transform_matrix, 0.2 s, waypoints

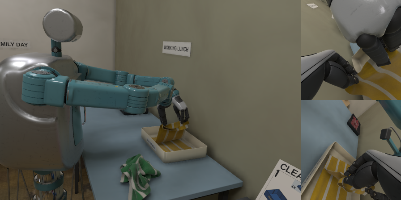R 544 129 147, 21 -1 -98, 4 100 0, 0, tips 15 37 124, 22 50 125, 4 51 125. L 651 155 148, 26 12 -96, -42 91 0, 0, tips 16 -36 125, 22 -50 125, 4 -50 125. Base. Camera 276 -994 551, 16 96 -24, 99 -15 5
right matrix: -0.977 0.041 0.211 0.544 0.041 0.999 -0.005 0.129 -0.211 0.003 -0.978 0.147; gripper: 0.000; thumb: 0.015 0.037 0.124; index: 0.022 0.050 0.125; middle: 0.004 0.051 0.125
left matrix: -0.872 -0.417 0.257 0.651 -0.400 0.909 0.117 0.155 -0.282 -0.001 -0.959 0.148; gripper: 0.000; thumb: 0.016 -0.036 0.125; index: 0.022 -0.050 0.125; middle: 0.004 -0.050 0.125
base: 0.000 0.000 0.000

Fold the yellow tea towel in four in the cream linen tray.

right matrix: -0.981 0.030 0.191 0.548 0.030 1.000 -0.002 0.116 -0.191 0.003 -0.981 0.126; thumb: 0.019 0.064 0.112; index: 0.019 0.033 0.117; middle: 0.005 0.042 0.120
left matrix: -0.874 -0.417 0.250 0.656 -0.401 0.909 0.116 0.141 -0.276 0.001 -0.961 0.128; thumb: 0.018 -0.065 0.112; index: 0.019 -0.033 0.118; middle: 0.005 -0.042 0.121
